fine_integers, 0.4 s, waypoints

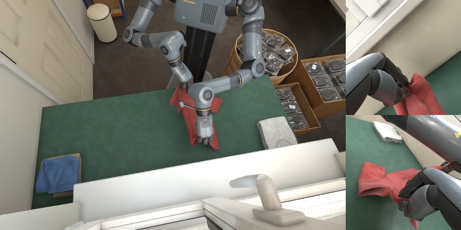R 441 35 181, -3 -2 -100, 50 87 -4, 0, tips 16 44 121, 24 56 124, 6 56 124, -13 51 121. L 706 195 183, 19 11 -98, -87 -45 -22, 0, tips 16 -40 122, 24 -53 125, 6 -51 125, -13 -48 121. Base. Camera 940 134 974, -36 -11 -93, -33 94 1
44072,3456,18054,-8046,-30098,482,0,1558,4437,12084,2433,5623,12422,560,5633,12397,-1293,5119,12133,70596,19461,18293,-25174,15251,-1494,0,1601,-4003,12243,2397,-5274,12526,560,-5142,12518,-1266,-4799,12057,0,0,0

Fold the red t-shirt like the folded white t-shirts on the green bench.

44358,2372,23337,-7471,-30172,569,0,2161,7239,10583,2242,3716,11506,560,4561,11897,-1300,5099,12128,70902,18079,23638,-24529,15190,-2062,0,2202,-7265,10509,2198,-2882,11325,560,-3899,11851,-1284,-4815,12140,-2,0,1
